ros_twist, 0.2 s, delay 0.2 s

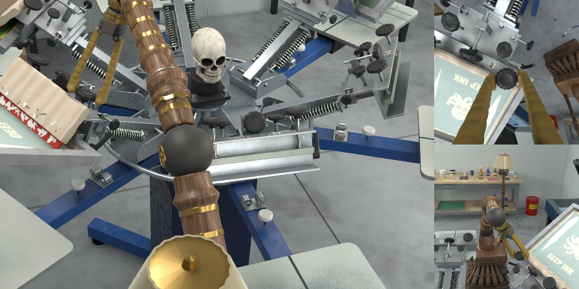R 967 153 1337, -19 45 -88, -55 -79 -28, 62. Camera -746 409 2499, 73 -28 -62, -33 -94 4

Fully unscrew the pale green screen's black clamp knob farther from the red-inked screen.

twist: {linear: {x: 0.000, y: 0.000, z: 0.000}, angular: {x: 0.00, y: 0.00, z: 0.00}}
gripper: {position: 0.082}
